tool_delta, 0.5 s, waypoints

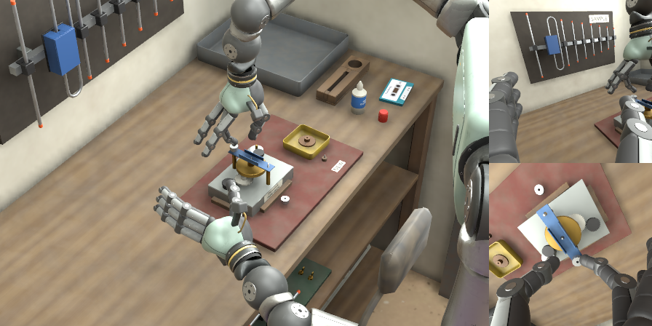R -18 1101 1363, -1 100 0, -91 -1 -42, 25, tips 0 -23 145, 23 95 135, 0 20 146, -23 94 136. L -97 1025 1099, -51 -14 85, 81 24 53, 126, tips 0 76 145, 23 -74 147, 0 -74 147, -23 -74 147. Base. Camera 1249, -1 65 76, 100 1 0

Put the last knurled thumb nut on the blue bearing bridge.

R579448530500500442499t500501500i500507495m500501500r500508494 L501500500500500500500 B500500500
